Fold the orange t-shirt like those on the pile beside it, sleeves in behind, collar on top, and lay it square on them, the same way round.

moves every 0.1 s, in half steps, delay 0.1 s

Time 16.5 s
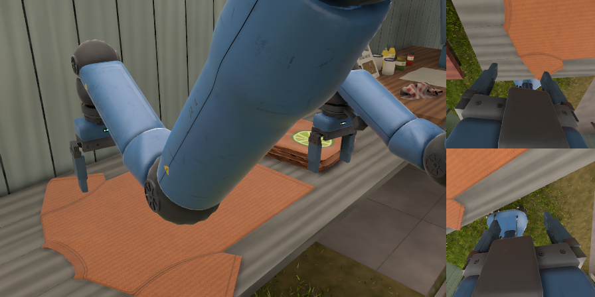C525 R564616478500600500586500552094e596576407 L445600429500600500586500552094e487564366

hold
B501498501
B505493503
B509487507
B514480510
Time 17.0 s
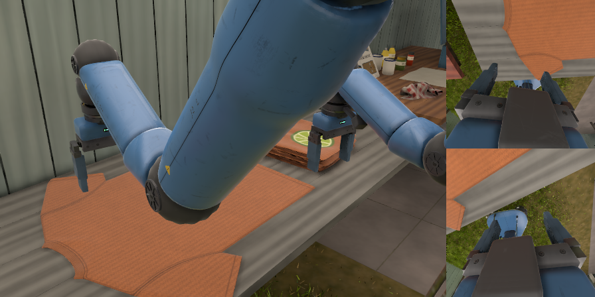C525 R564615480500600500585500553094e597576410 L445600430500600500585500553094e488564368

B519474513
B523468515
B526464518
B528460520
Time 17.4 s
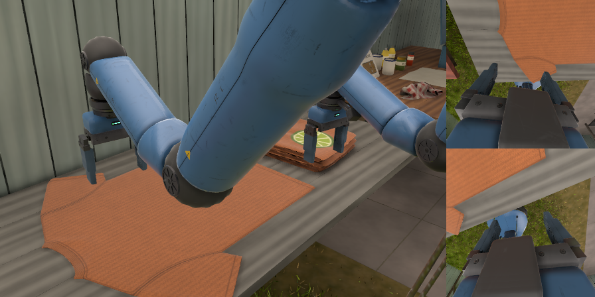C525 R564616495500600500583500556094e599576426 L448600440500600500583500556094e493564379

R500500500 B530457522
L500500500 B532455522
B533455523
B534454523
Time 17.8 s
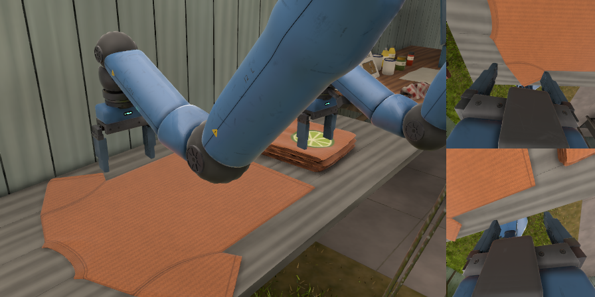C525 R562616514500600500579500561094e602576444 L450600452500600500579500561094e498564391

B533454523
B532456522
B530458521
B527461520
